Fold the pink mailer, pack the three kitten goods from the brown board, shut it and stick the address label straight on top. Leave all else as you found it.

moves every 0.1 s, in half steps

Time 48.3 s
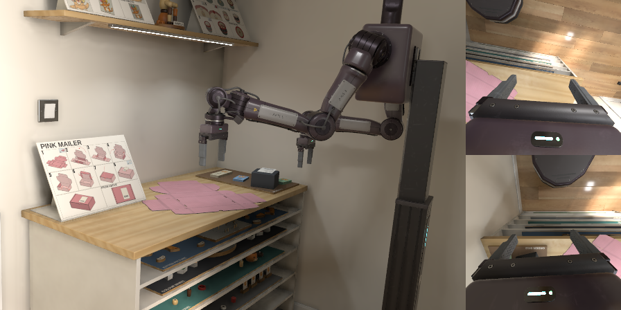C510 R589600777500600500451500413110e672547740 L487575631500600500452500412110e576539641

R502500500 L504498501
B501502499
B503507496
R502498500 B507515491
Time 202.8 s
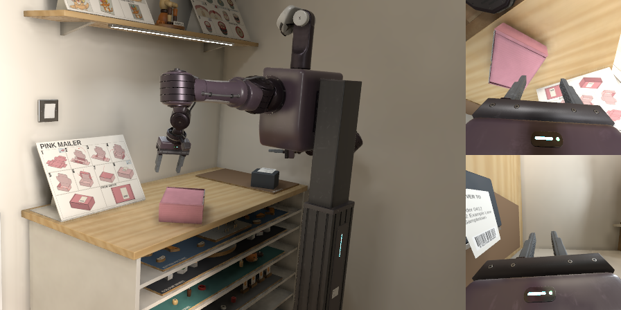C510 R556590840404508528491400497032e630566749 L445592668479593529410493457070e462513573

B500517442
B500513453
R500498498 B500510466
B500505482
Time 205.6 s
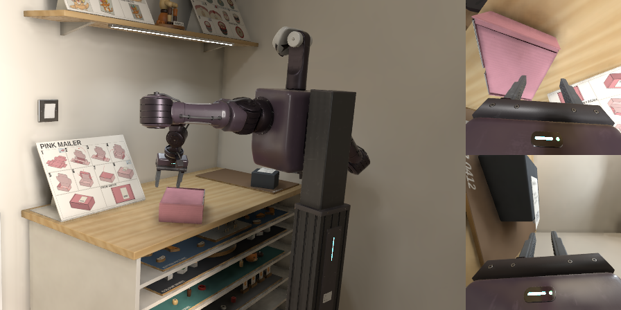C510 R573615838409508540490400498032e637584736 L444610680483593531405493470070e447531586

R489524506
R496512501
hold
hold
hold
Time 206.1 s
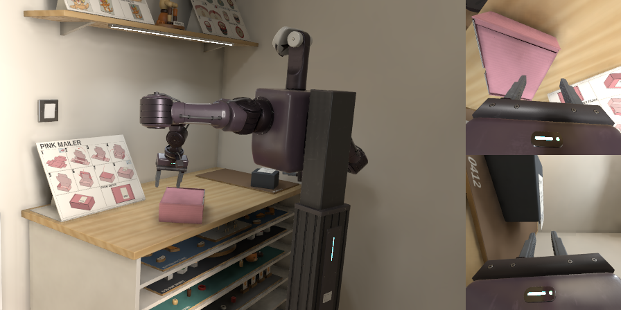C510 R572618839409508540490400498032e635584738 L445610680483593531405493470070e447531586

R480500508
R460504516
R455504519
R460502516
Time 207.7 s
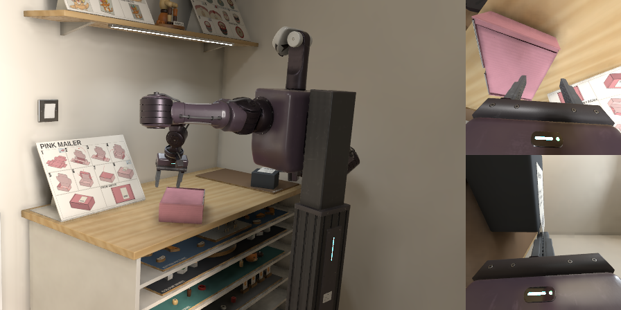C510 R561619844409508541490400498000e628585743 L444610680483593531405493470070e447531586

R500490498504500499500
R500482498507500497500
R498466491511500496500
R495452483515500495500
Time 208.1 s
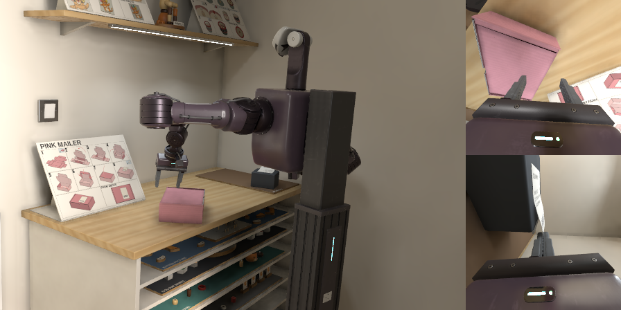C510 R560615843409508541488401493000e630586741 L444610680483593531405493470070e447531586

R493440476523498499500
R493430474528498502500
R492424470533496501500
R492426470533496501500
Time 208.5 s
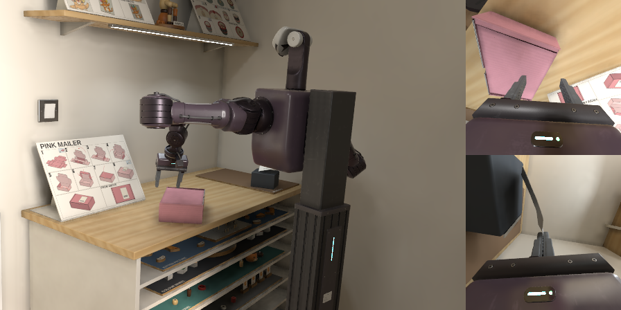C510 R559601838409500541488404473000e634588734 L444610680483593531405493470070e447531586

R494452480522498500500
R498484491
hold
hold
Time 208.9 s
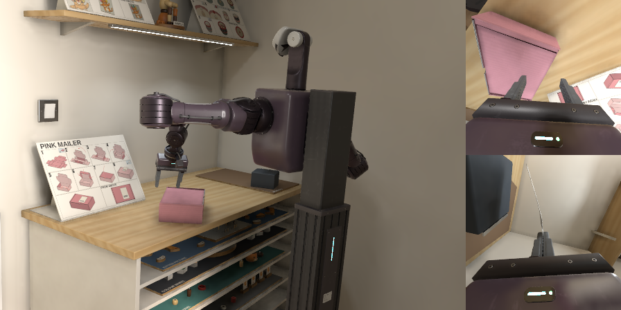C510 R558595836408496540488407464000e635588732 L444610680483593531405493470070e447531586

hold
hold
R502498498
hold
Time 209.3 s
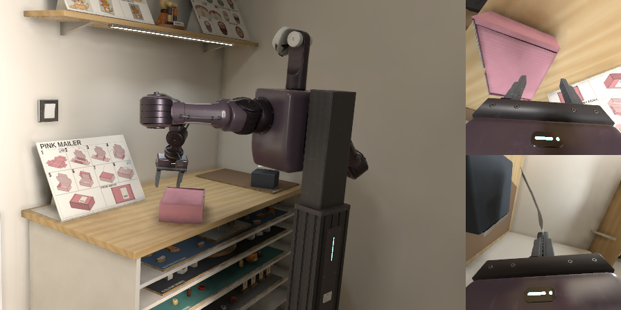C510 R558595836408496540488407464000e635588733 L444610680483593531405493470070e447531586

hold
hold
B500502500
B498507500
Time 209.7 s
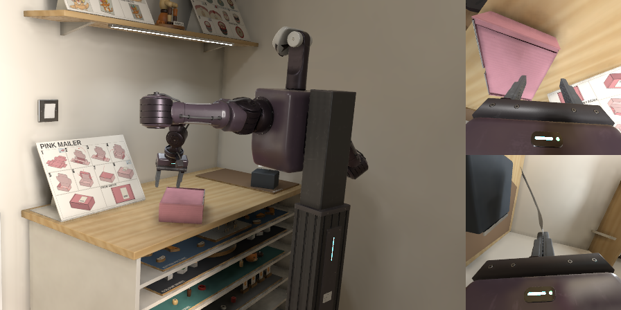C510 R558595836408496540488407464000e634588732 L444610679483593531405493470070e446531586

B496514499
B494523499
B493531499
B491537499
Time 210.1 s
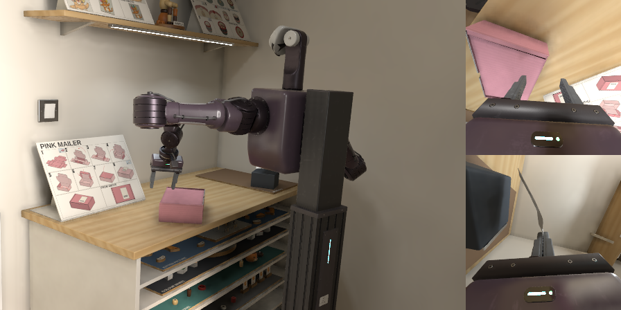C510 R553595828408496540488407464000e629588724 L439610672483593531405493470070e441531577

B489543498
B487549498
B486554498
B485559498
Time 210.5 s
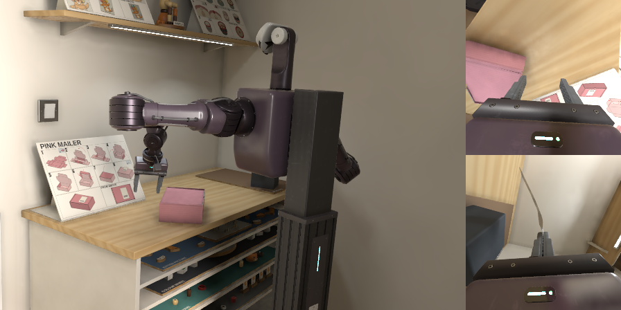C510 R542595810409496540488407464000e618588706 L427610655484594531405493470070e428531560

B485563498
B484565497
B483566497
B483567497
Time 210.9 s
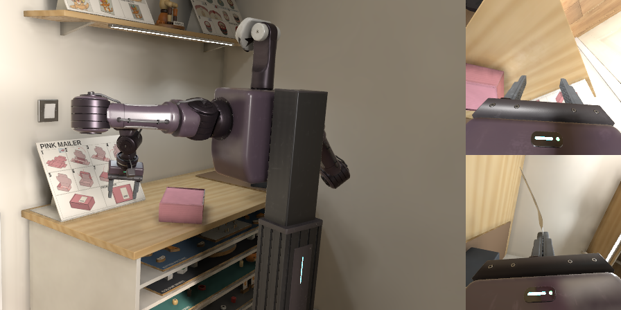C510 R527595786409496541488407464000e602588681 L410610631484593532405494471070e411531537

B483568498
B483568498
B484565498
B485563497
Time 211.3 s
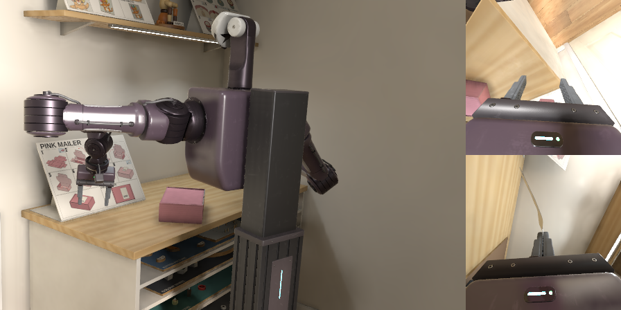C510 R512595764409496542487407464000e584588656 L395610610484593532404493472070e393531513

B485559497
B486555498
B488550499
B489544498
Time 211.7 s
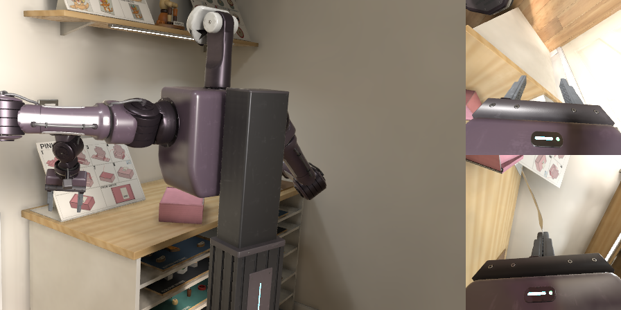C510 R496595740409496542487407464000e570588635 L378610587485593532404494472070e377531494

B490537498
B492531499
B494524499
B496516499
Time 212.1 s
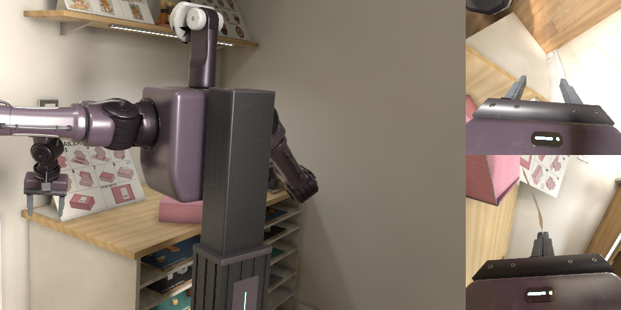C510 R489595728410496543487407464000e562588623 L370610576485593532404494473070e369531482

B498509500
hold
hold
hold
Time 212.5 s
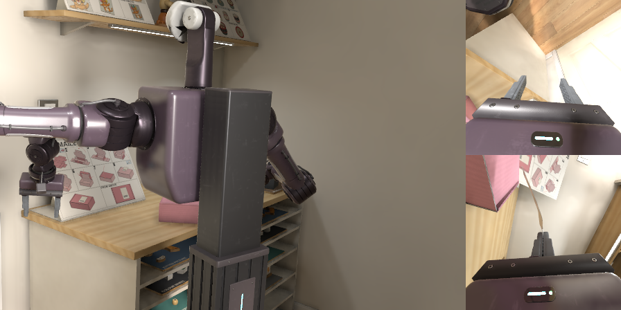C510 R487595727410496543487407465000e560588621 L368610574485593532404494473070e367531481

hold
hold
hold
hold
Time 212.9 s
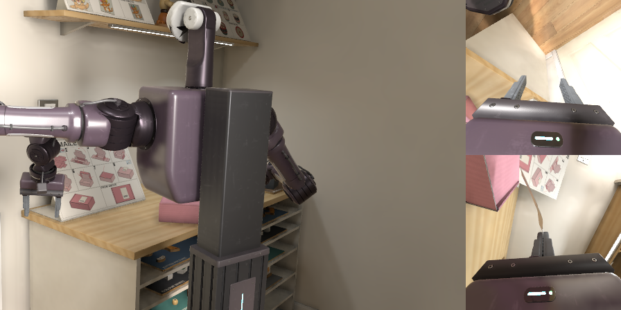C510 R487595727410496543487407465000e560588621 L368610574485593532404493473070e367531481

hold
hold
Re516486503
Re530474502
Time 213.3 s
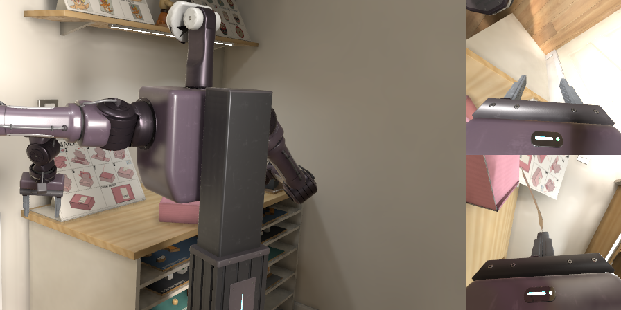C510 R487595727410496543487407465000e562587621 L368610574485593532404493473070e367531481

Re534468505
Re531466506
Re529466508
Re527464510
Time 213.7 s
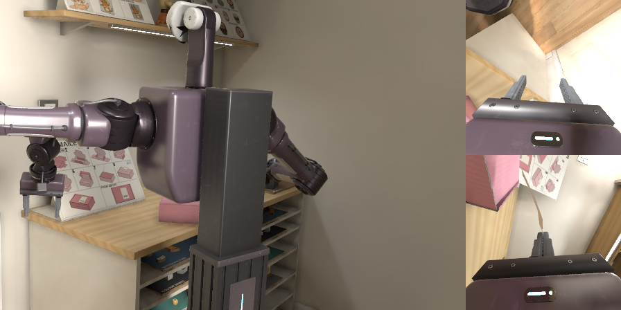C510 R488595727410497543487407465000e569579622 L368610574485593532404493473070e367531481

R494500489500508500500e520482492
R483504474502526500500e510518451
R471508451502546498500e498552410
R459508430503564496500
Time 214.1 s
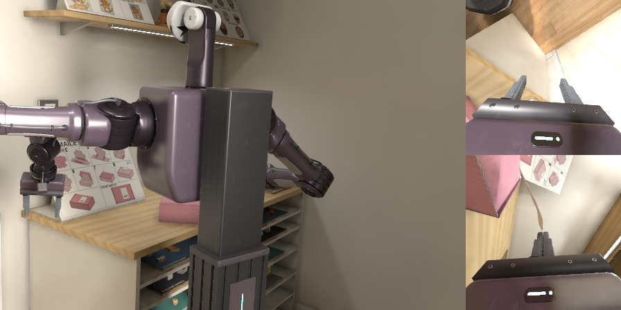C510 R484597722419497558480408467000e572582612 L369610575485594532404493473070e367531481

R456508417505574497500
R456510414504578499500
R456512414502578500500
R455512409500576500500
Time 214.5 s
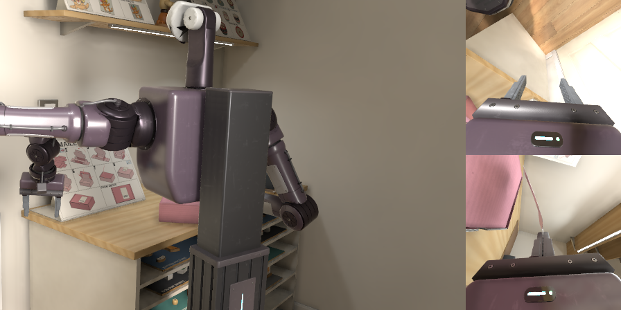C510 R475599703464496593464409482000e552601583 L368610574485593532404493473070e367531481

R457514410500570498500
R464510425503556496500e353516450
R474506448503538496500e403506484
R489502475500518498500e453502501
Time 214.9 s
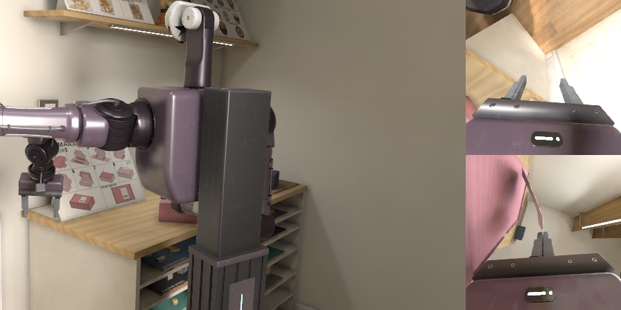C510 R467602687505496600458409498000e522606570 L368610574485593532404494473070e367531481

hold
hold
R500498500502500500500
hold
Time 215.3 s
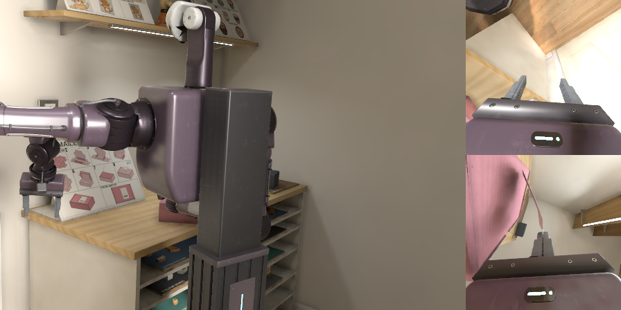C510 R467602686507496600458409499000e520606571 L368610574485593532404493473070e367531481

hold
hold
hold
R505500503
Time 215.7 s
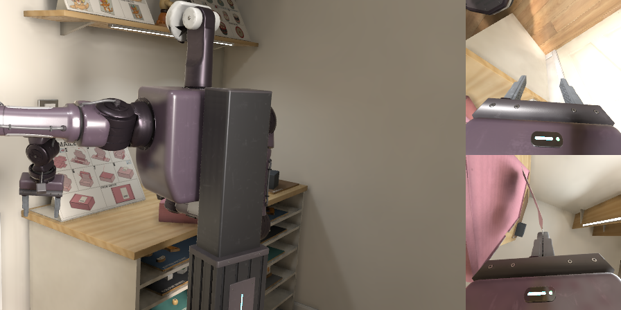C510 R466602686507496600458409499000e520606571 L368610574485593532404494473070e367531481

hold
hold
hold
R501516496
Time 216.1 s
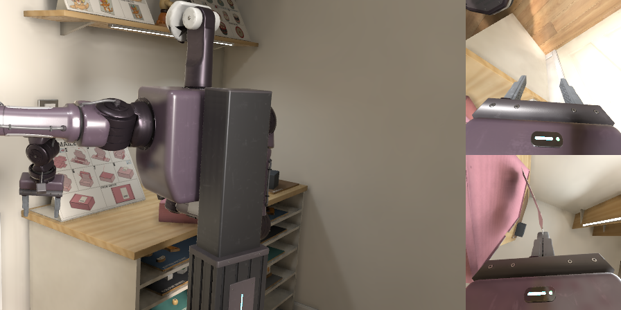C510 R466602687507495600458409499000e520606571 L368610574485593532404494473070e367531481

R499534494
R509540496
R519536498
R520532500
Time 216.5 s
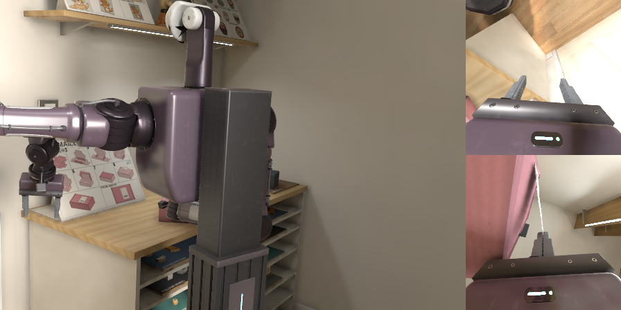C510 R468611686507495600458409499000e521606570 L368610574485593532404494473070e367531481

R516528499
R512522500
R508516500
R504512499
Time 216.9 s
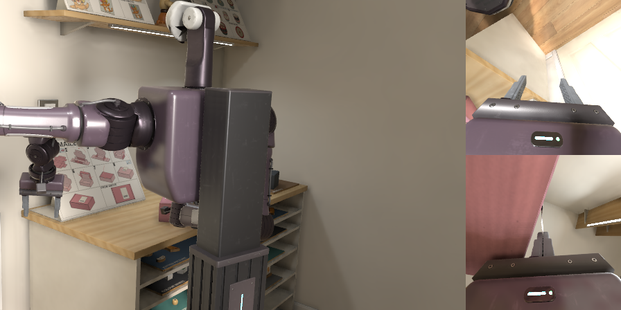C510 R470615686507495600458409499000e522606570 L368610574485593532404494473070e367531481

R504508499500500500512
R502500500
R502494500
R500492500
